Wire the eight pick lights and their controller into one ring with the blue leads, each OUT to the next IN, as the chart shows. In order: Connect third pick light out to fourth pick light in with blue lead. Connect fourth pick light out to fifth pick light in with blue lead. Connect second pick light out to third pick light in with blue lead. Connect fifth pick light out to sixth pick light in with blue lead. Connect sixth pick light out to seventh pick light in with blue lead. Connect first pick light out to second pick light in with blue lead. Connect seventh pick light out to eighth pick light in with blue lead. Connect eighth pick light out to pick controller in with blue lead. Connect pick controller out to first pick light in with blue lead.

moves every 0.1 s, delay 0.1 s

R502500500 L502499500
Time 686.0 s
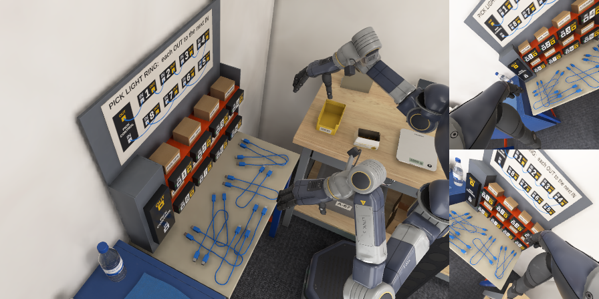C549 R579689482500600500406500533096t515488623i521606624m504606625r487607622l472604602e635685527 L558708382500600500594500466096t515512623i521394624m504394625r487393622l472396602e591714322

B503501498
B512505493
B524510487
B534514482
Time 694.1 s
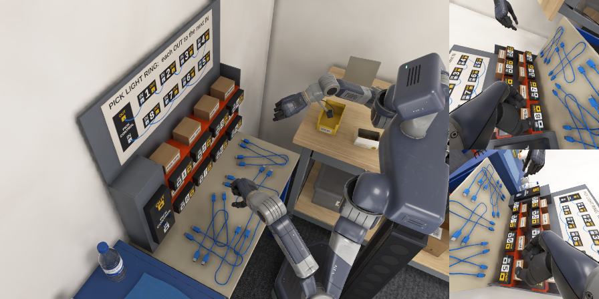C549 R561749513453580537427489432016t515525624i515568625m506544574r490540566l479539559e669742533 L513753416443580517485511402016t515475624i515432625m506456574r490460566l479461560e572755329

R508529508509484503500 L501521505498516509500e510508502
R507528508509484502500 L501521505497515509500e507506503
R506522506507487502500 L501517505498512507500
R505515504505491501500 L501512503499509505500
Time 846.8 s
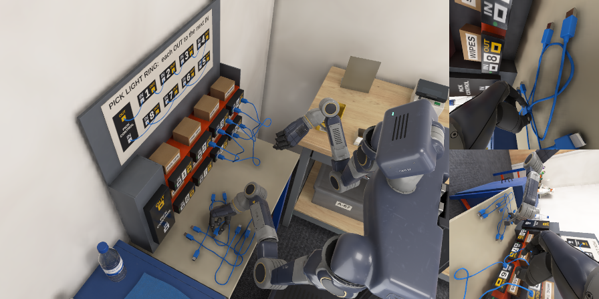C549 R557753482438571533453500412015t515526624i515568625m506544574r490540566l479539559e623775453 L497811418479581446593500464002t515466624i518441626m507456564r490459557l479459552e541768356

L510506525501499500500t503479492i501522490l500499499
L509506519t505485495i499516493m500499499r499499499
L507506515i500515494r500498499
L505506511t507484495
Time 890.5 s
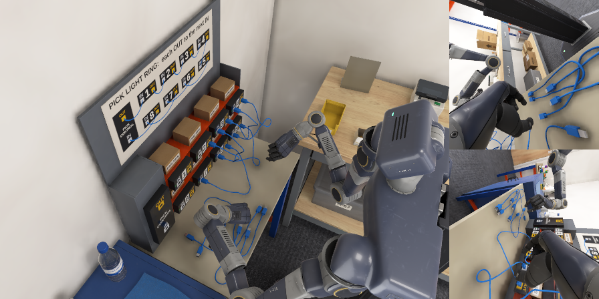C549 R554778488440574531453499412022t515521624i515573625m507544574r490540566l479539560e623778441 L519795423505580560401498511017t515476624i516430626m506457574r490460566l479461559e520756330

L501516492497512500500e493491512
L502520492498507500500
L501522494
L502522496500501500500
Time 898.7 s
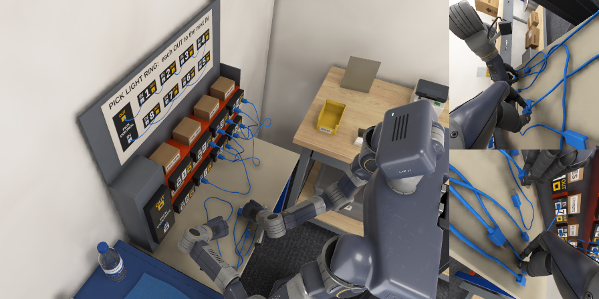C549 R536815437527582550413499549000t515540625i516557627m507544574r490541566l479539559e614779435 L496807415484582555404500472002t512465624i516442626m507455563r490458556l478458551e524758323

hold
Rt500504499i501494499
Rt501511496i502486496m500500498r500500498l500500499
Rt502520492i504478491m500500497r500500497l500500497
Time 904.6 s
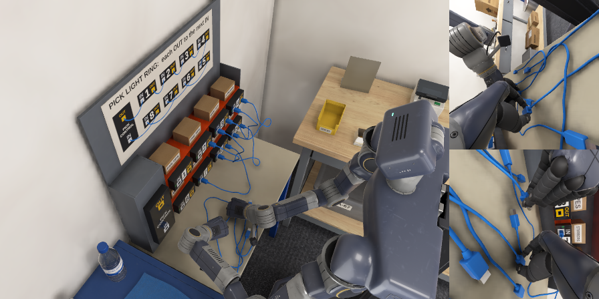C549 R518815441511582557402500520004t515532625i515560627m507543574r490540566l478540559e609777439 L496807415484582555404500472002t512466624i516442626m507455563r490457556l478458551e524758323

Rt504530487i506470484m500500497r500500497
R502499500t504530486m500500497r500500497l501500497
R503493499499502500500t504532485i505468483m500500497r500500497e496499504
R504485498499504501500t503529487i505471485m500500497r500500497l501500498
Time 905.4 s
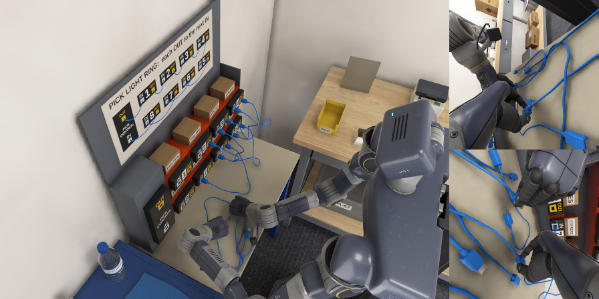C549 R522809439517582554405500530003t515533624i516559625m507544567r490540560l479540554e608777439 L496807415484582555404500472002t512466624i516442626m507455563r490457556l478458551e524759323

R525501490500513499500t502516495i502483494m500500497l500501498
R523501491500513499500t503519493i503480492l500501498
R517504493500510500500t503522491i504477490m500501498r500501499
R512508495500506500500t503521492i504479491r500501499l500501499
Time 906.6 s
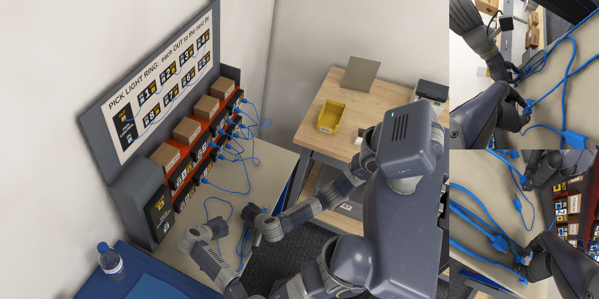C549 R535815433530582548415500552004t516533624i516559625m507545563r490543556l478542551e609778436 L496807415484582555404500472002t512466624i516442626m507455563r490457556l478458551e524758323

hold
Rt502511497i502489497 L506500500500503500500
Rt501504499i501496499 L512500501500507500500
Rt500499500i500501500 L518499502500512500500
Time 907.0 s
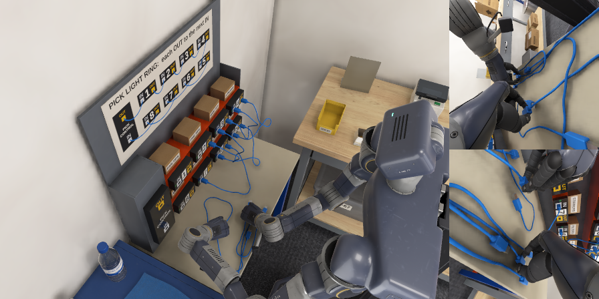C549 R535815433530582548415500552004t516533624i516559625m507545563r490543556l478542551e609778436 L497807415486582555403500475002t512466624i516442626m507455563r490457556l478458551e524758323

R501498500t500498500i500502500 L520499502500515500500
R501489500t499497500i499503500 L519501502500513500500
R501479501t500496500i499504500 L517502502500511500500
R503473504t499495500i499505500m500498503r500498504l500498504 L519504503500512500500e496496508
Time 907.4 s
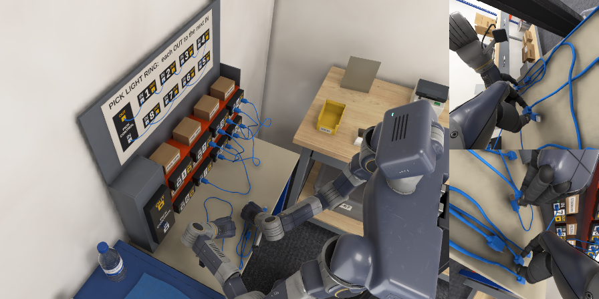C549 R535811433530582548415500552008t516530624i515562626m507545563r490543556l478542551e609778436 L505808416497582557400500494002t512466624i516442626m507455563r490457556l478458551e522758326

R504471508501500499500t500497500i500504500m500499504r500499503l500499503 L520506504500513500500e496496510
R507470519503499498500t499499500i500503500m500499508r500498507l501498506 L517508504500511500500e497498511
R511471529505497497500r500499504l501500503 L513509502500509500500
R515473536506496497500m499500503l500500503 L509510501500506500500
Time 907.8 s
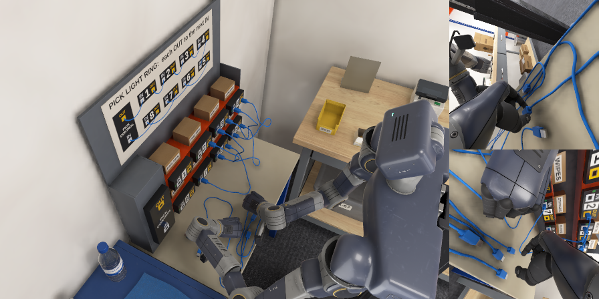C549 R537799439530580551414500551014t515526624i515567626m507543569r490541561l478540556e609778437 L513811417507582557401500512002t512466624i516442626m507455563r490457556l478458551e521757330

R516474539506496497500m499500502r500500502l500500502 L506510501500504500500
R516474540506496497500m500500502r500500502 L504506500
R515475538507497497500r500500502 L502502500
R512480530506497497500m500500502r500500502l501500501
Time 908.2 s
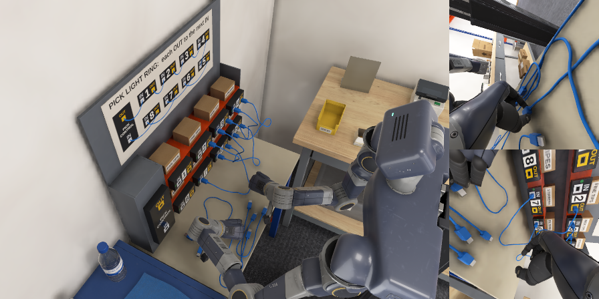C549 R543787457531574559411500546014t515527624i515568626m506543572r490540564l478540558e618779435 L515814417510582557401500517002t512466624i516442626m507455563r490457556l478458551e521757332

R509486520504498498500
R505493510502499499500
R502498503m500501501
hold
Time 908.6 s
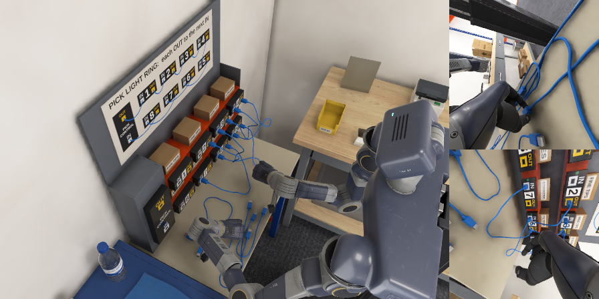C549 R546782464531571563410500544014t515527624i515568626m506543573r490540566l479540559e622780433 L515815418510582557401500517002t512466624i516442626m507455563r490457556l478458551e521757333

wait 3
R501500499
hold
hold
Lt505474489i505527487
Lt502491498i502510497
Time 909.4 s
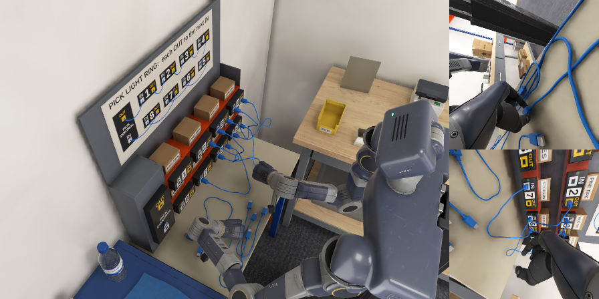C549 R546782464531571564410500544014t515527624i515568626m506544574r490540566l479540559e622780433 L515815418510582557401500517002t512466624i516442626m507455563r490457556l478458551e521757332

Lt500501500i500499500
Lt500502500i499498500
Lt500502500i499497500
Lt500503500i499496500
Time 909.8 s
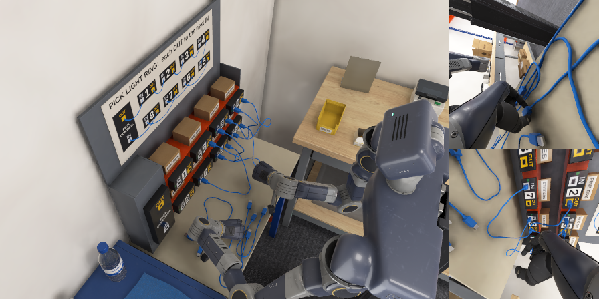C549 R546782464531571564410500544014t515527624i515568626m506544574r490540566l479540559e622780433 L515815418510582557401500517006t512468624i516439626m507455563r490457556l478458551e521757332

Lt502507500i499492499m500501505r500502503l500502504
Lt502506500i499494499m500501504r500502506l500501503
Lt503503500m500501508r500501504l501502506
Li500499500r500500502
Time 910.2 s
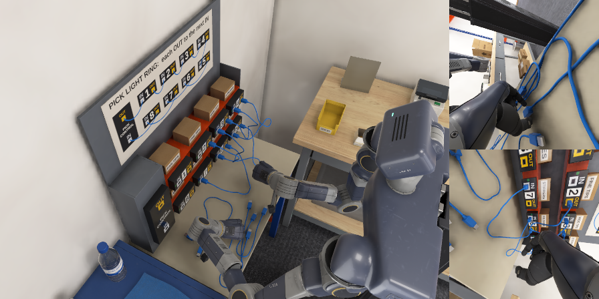C549 R546782464531571564410500544014t515527624i515568626m506544574r490540566l479540559e622780433 L515815418510582557401500517015t513474624i515432625m507456567r490459560l478459554e521757332

Lm500499504r500500502l500500503
Lm500500502l500500502
L501498500m500500502r500500502l500500502
L501488500m499500502r500500502
L502478501m499500502r500500502
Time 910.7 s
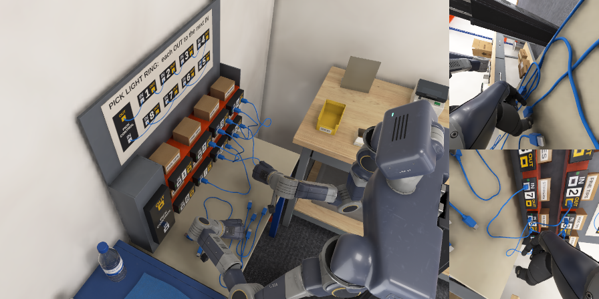C549 R546782464531571564410500544014t515527624i515568626m506544574r490540566l479540559e622780433 L515814418510582557401500517015t515474624i515432625m507457572r490459563l478460558e521757332

L506474509502501500500r500500502
L511476519504502499500
L519485533506503499500r500501501e497496519
L525495543508503499500r500501501e500498527
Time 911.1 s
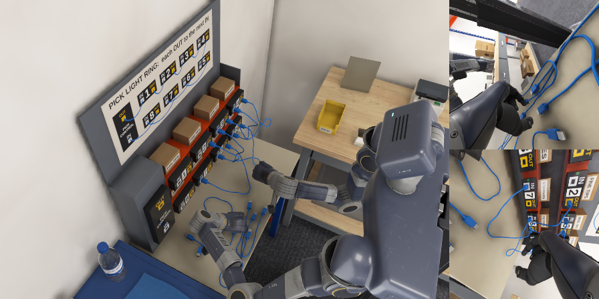C549 R546782464531571564410500544014t515527624i515568626m506544574r490540566l479540559e622780433 L517804422511580559402500518015t515474624i515432625m506457574r490459565l478460559e520756333

L527503546509503498500e504500532
L526507544509503498500e507501533
L519512533506502499500e507501528
L512515520e506500520
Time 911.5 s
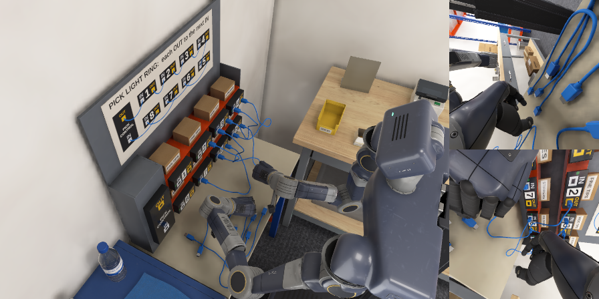C549 R546782464531571564410500544014t515527624i515568626m506544574r490540566l479540559e622780433 L528804441516572567403500523015t515474624i515432625m506457574r490460566l478460559e521755346

L506510508
L502504501
hold
hold
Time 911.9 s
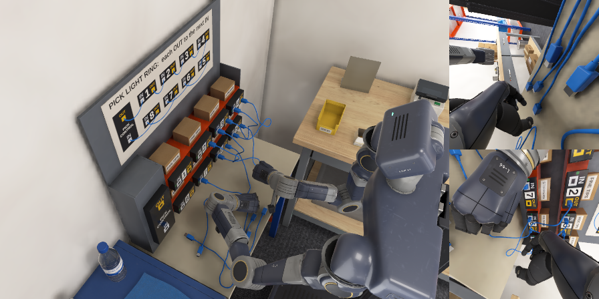C549 R546782464531571564410500544014t515527624i515568626m506544574r490540566l479540559e622780433 L531809447517571569403500524015t515474624i515432625m506457574r490460566l478460559e523756352

hold
L501499500
L501503499t500498500i500502500
L501510499500501500500t501492499i501507499m500499499r500500499l501500499
L501514499t500497500i500502500m500499500r499500500l501500500
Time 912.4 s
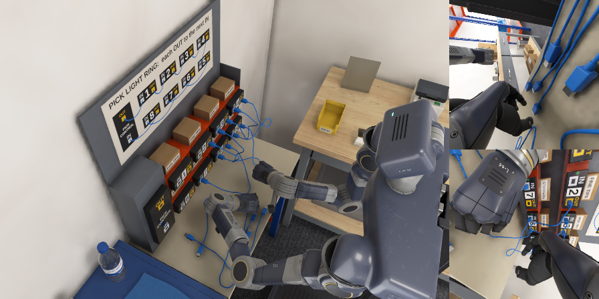C549 R546782464531571564410500544014t515527624i515568626m506544574r490540566l479540559e622780433 L531809447517571569403500524014t515474624i515432625m506457574r490460566l478460559e523756352

L500514499t501492498i501508498m500500499r500500498l500500499
L501510499t499504501i499498501m500500501r500500501l500501501
L501505499
Li499496501r500500501
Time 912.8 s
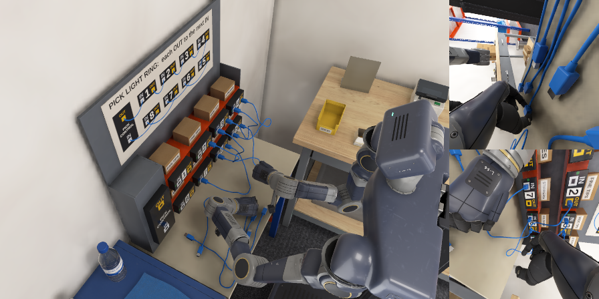C549 R546782464531571564410500544014t515527624i515568626m506544574r490540566l479540559e622780433 L531815447517571568403500524006t516468623i516437624m506457573r490460565l479461558e525756354

Lt500504500i499497500
R500500499 Lt501503500
Rt500499500i500501500 Lt501494500i500504500
Lt501495500
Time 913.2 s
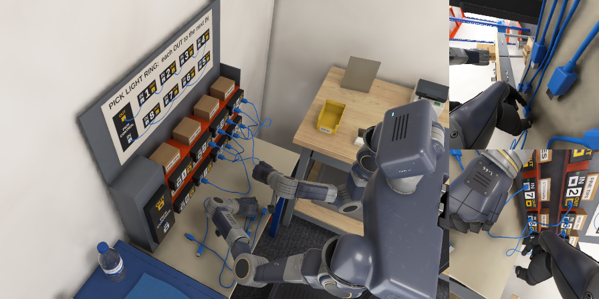C549 R546782464531571564410500544014t515527624i515568626m506544574r490540566l479540559e622780433 L531815447517571569403500524013t514473624i515434625m506456574r490460566l479461559e525756354

Lt501494500
Lt501495500i501506500
Lt501495500i501506500
Lt501495500i501507500
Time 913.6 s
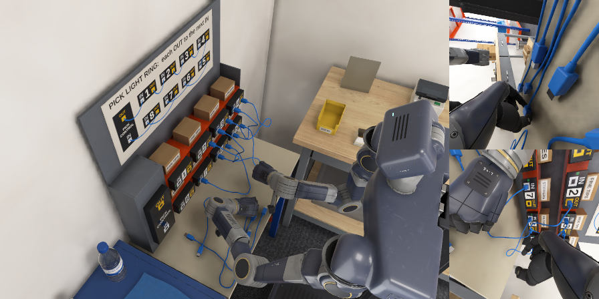C549 R546782464531571564410500544015t515526624i515568626m506544574r490540566l479540559e622780433 L531815447517571569403500525005t515467625i515437626m506456574r490460566l479461559e525756354

Lt501498499i501504499
Lt502486495i503516494m500500499r500499498l500499499
Lt503474489i505528487m500500497r500500497l501500497
Lt504466483i507535481r500500497
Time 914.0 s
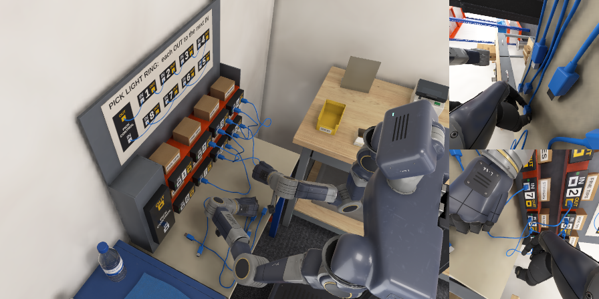C549 R546782464531571564410500544015t515526624i515568626m506544574r490540566l479540559e622780433 L531815447518571569403500525002t515465624i516439626m506456574r490460565l479461559e525756354

L498496499t504467484i507534482m500500497r500500497l501499497
L496489497500498501500m500500497r500500497l501500497
L495481496501497501500t505471486i506531484m500500497r500500497l500500498
L495477495500496500500t503478491i504524490m500500497r500500497l500500498
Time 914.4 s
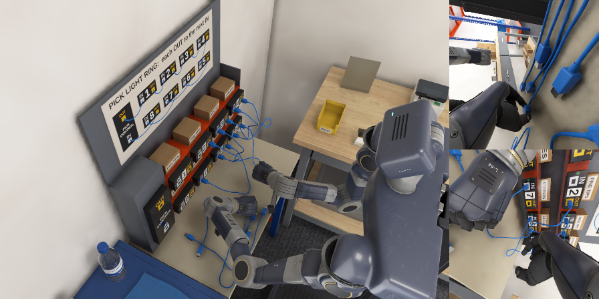C549 R546782464531571564410500544015t515526624i515568626m506544574r490540566l479540559e622780433 L530812446516571569403500523001t515464624i516440626m506456570r490460561l479461555e524756353

R502503494 L492475493500494500500t502486495i503517494m500500497r500500497l500500498e494498484
R502512486 L487475491500490500500m500500497l500499498e494499478
R503522475 L484474489500488500500t504486495m500500497r500499498l500499498
R503530465 L482474487500487500500m500500497
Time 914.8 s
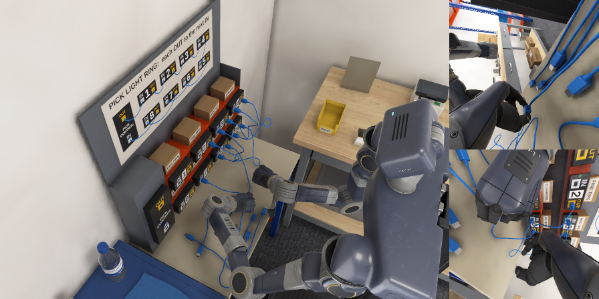C549 R546786460531571564410500544015t515526624i515568626m506544574r490540566l479540559e623780432 L525802443507571570401499511002t513465624i517440626m506456566r490460558l479460553e522757344

R502535460 L480473487500486500500
R501539462 L480473487500486500500t503484495m500499498r499499499l500499499
R500537470 L483476489501488500500
R498529480 L486482492501490500500
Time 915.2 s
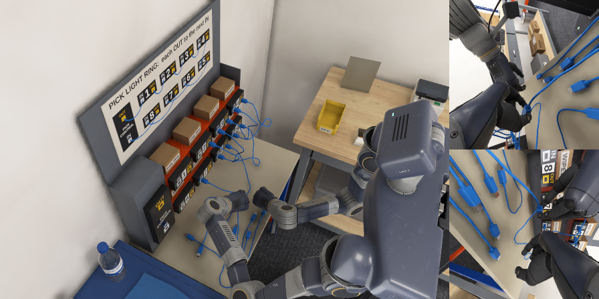C549 R547802444531570564410500544015t515526624i515568626m506544574r490540566l479540559e625780430 L515790438493571570400499490003t515465624i516440626m506455563r490459557l478459551e522758334

R498518490 L492488495500494500500r500498499l500499500
R499508496 L497495498
hold
L501500500500500500500
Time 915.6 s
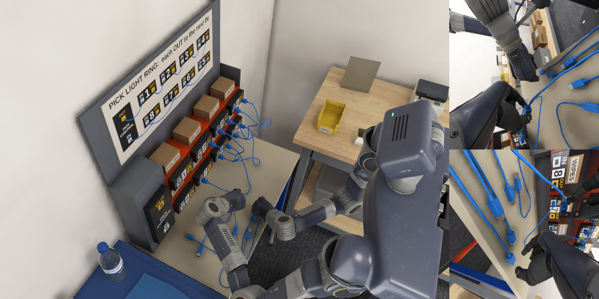C549 R546809440531570564410500544015t515526624i515568626m506544574r490540566l479540559e623780432 L512786436488571570401500483003t515465624i516440626m506455563r490457556l478458551e522758330

hold
hold
hold
R501507500t500501500i500498500
R501514501500500501500t501505499i501494498m500500499r500500499
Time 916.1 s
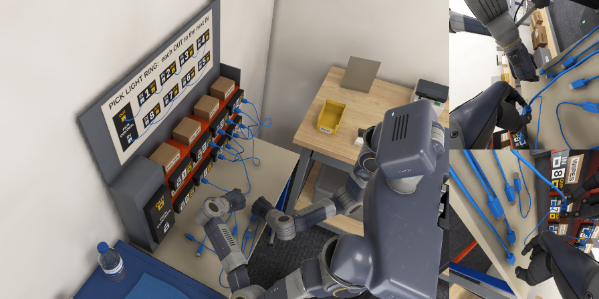C549 R546809440531571564410500544015t515526624i515568626m506544574r490540566l479540559e623780432 L512786436488570570401500483003t515465624i516440626m506455563r490457556l478458551e522758330

R501516501t501500500i500499500m500499500r500500501
R501513500t500500501
R501507500t500498501m500500501r500500501
hold
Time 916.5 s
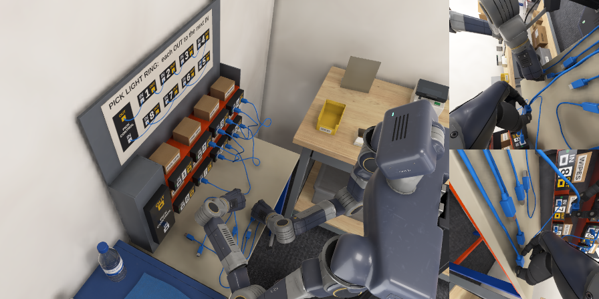C549 R546815440531571564410500544013t515527624i515567626m506543574r490540566l479540559e624780431 L512786436488571570401500483003t515465624i516440626m506455563r490457556l478458551e522758330

R501501500
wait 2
Rt501500500 L501499500
Rt501505500i500496500
Rt501506500i500495500
Rt501506500i500494500
Rt501506500i501493500
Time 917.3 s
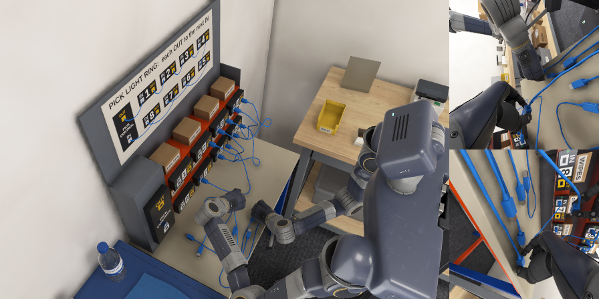C549 R546815440530571564410499544010t514530625i515565626m506543575r490540566l479540559e624780431 L512786436488571570401500483003t515465624i516440626m506455563r490457556l478458551e522758330

Rt501506500i501493500
Rt501506499i501492499
Rt501507498i502490497m500500499
Rt502520492i504477491m500500497r500500497l500500498
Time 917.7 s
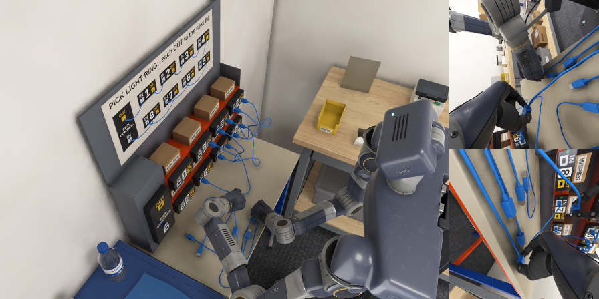C549 R546815440530571564410499544004t514534625i515562627m506544575r490540566l479540559e624780431 L512786436488570570401500483003t515465624i516440626m506455563r490457556l478458551e522758330

Rt504531485i507467483
Rt505534483i508464481m500500497r500500497l500500497
R501500499m500500497r500500497 L501498499500499500500
R500492499m500500497r500500497l501501498 L499492496500496500500e499498493
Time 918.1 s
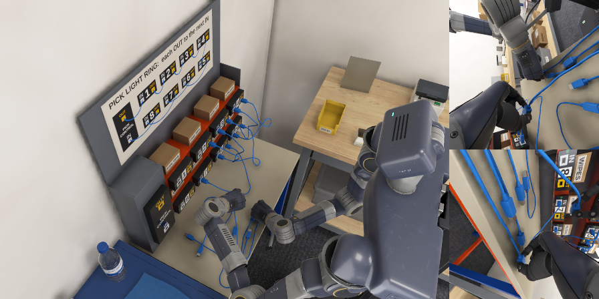C549 R546815440530571564410499544001t515536624i515560626m507544572r490540563l479540557e624780431 L512786436488571570401500483003t515465624i516440626m506455563r490457556l478458551e522758330

R499482498500499499500m500500497r500500497l501501498 L496484492500492500500
R497475498t504527488i506470486m500500497r500500497l500501498 L494476488500488500500
R495472497500498500500t502519493i504478491m500500497l500500498e487499509 L493471486500486500500
R493468497500494500500t502516495i503481493m500500497r500501497l500500498e489499509 L492470486500485500500
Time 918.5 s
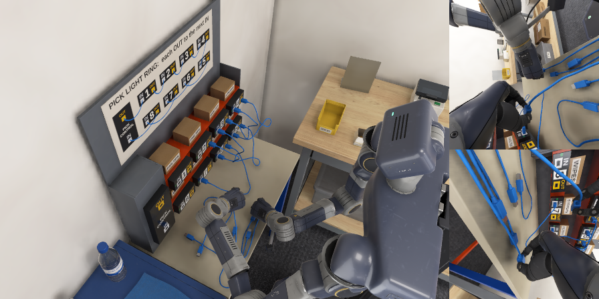C549 R545809440530571564410500543001t515536624i515560626m507544568r490540560l479541554e622780432 L510780433480571568404500472003t515465624i516440626m506455563r490457556l478458551e523758326

R491463498500490500500m500500497l500501498 L490471487500484500500
R489460499500488500500t502517494m500500497 L487472487500484500500
R487459499500487500500 L484474487500484500500
R485459499500487500500i503482493m500501498r499501499l500500499 L482477487500483500500
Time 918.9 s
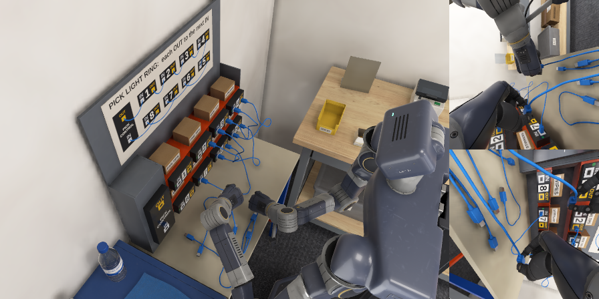C549 R540793439522571567405500531002t514534625i515560626m507544564r490541557l478542552e617779435 L504767427465571561413500450003t515465624i516440626m506455563r490457556l478458551e523757319

R485460500500487500500 L479479488500482500500e496493490
R484464502500487500500 L477481489500481500500
R485470504500487500500r500502499 L475484490500481500500
R487477504500485500500 L474485490500482501500
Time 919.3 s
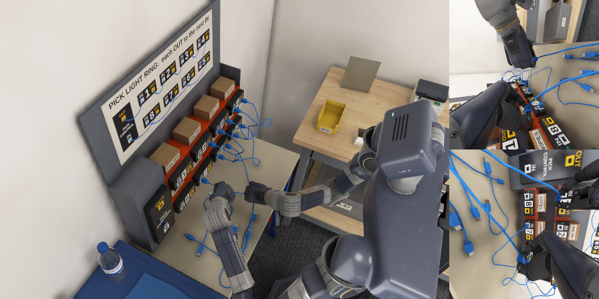C549 R532776439508571570401500511003t514535624i515560626m507545563r490542556l478542551e608777440 L494758421450571550430500429003t515465624i516440626m506455563r490457556l478458551e522755315

R490483505500483500500t503521492i504479491 L474486491500483501500
R491485506500482501500t503524490i504475489e506500508 L479489493500486500500
R490485506500481501500t504528488i505472487e505499509 L486492495500491500500
R489485506500481500500t504530486i504469485 L494496497500495501500
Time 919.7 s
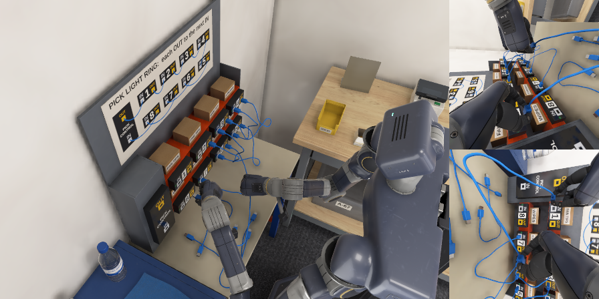C549 R526768441490571570401500486002t514535624i518560626m507545563r490543556l478542551e608776443 L482753416439571536450500414003t515465624i516440626m506455563r490457556l478458551e520752315

R488486507500481500500t507532485i503466482 L499498499
R487487508500481500500t508534483i505465481
R487487509499482501500t509534483
R487488509499481501500
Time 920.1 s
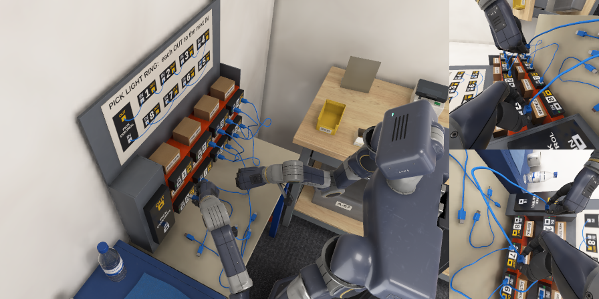C549 R519762444471571565409501458002t512536624i516559626m507545562r490543556l478542551e608775448 L480752416437570533454500411003t515465624i516440626m506455563r490457556l478458551e520752315

R486488509500481500500
R486489510500481500500
R486490510500481500500
R486491509500482500500
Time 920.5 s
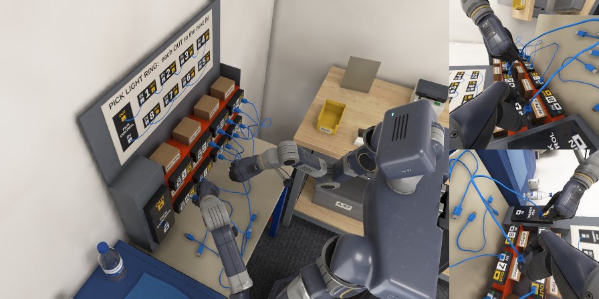C549 R512757448454571554424500435001t513536624i516560626m507545562r490543556l478542551e606772456 L480752416437570533453500411003t515465624i516440626m506455563r490457556l478458551e520752315

R486491509499483500500
R482492511499487500500
R478493513500490500500t509534483
R474495516500492501500
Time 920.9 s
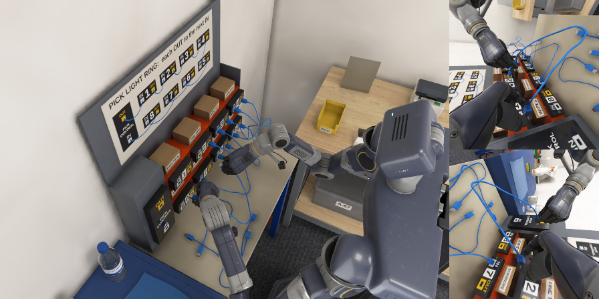C549 R504753452443571541442500418001t513536624i516560626m507545562r490543556l478542551e602766464 L480752416437570533453500412003t515465624i516440626m506455563r490457556l478458551e520752315

R472497517500493501500
R475498515500495500500
R481498512500496500500
R490498507t505531485i506468484
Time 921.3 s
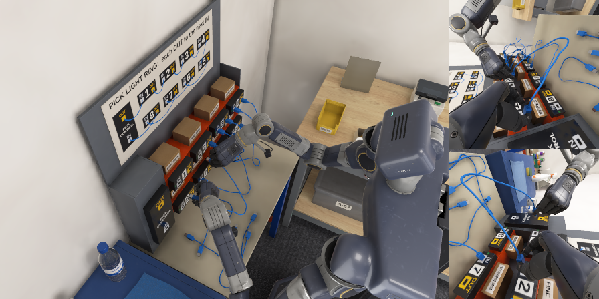C549 R492752459439571535451500413002t516535624i516560626m507545562r490543556l478542551e595759470 L480752416437570533453500411003t515465624i516440626m506455563r490457556l478458551e520752315

Rt503524491i504475490
Rt502516495i503482494m500500499r500500499l500501499
Rt502516494
Rt502517494
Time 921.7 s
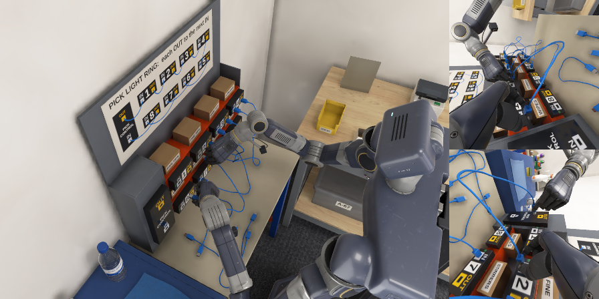C549 R489752461438571533453500412002t517535625i517560626m507545562r490543556l478542551e593757471 L480752416437570533453500412003t515465624i516440626m506455563r490457556l478458551e520752315

Rm500500501l500500501
hold
hold
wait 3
Rt500517494r500500501
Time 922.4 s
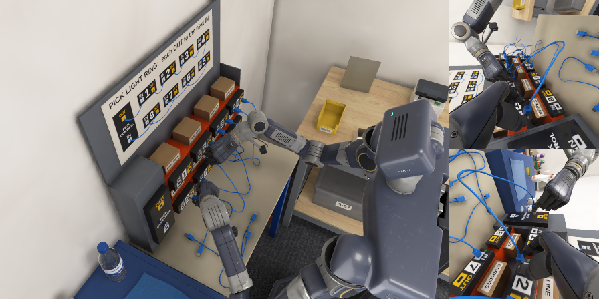C549 R489752461438571533453500412003t517535625i516560626m507545563r490543555l477542551e594757471 L480752416437570533453500412003t515465624i516440626m506455563r490457556l478458551e520752315

hold
hold
hold
hold
